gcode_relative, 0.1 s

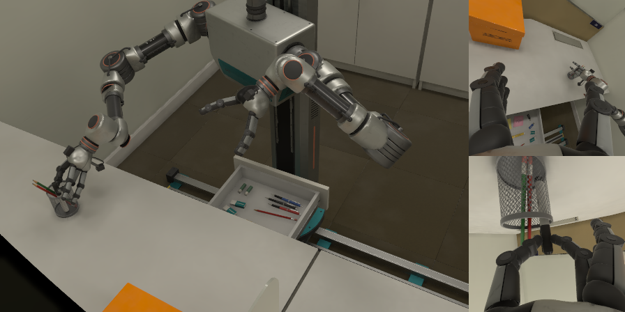R 824 -116 390, 83 -1 -55, 6 100 7, 11, tips 0 -16 145, 23 77 146, 0 13 146, -23 88 141. L 471 320 658, 83 -21 -51, 4 -90 43, 126, tips 0 76 145, 23 -74 147, 0 -74 147, -23 -74 147. Base. Camera 1109 1224 1563, -44 -60 -67, -75 65 -8

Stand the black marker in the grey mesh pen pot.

T1 G91 G1 X0.6 Y0.0 Z-1.4 A0.0 B0.0 C0.0 S0.0
T1 M100 (thumb) 0.0 -5.0 2.0
T1 M100 (index) 0.0 -1.5 0.1
T1 M100 (middle) 0.0 8.0 3.0
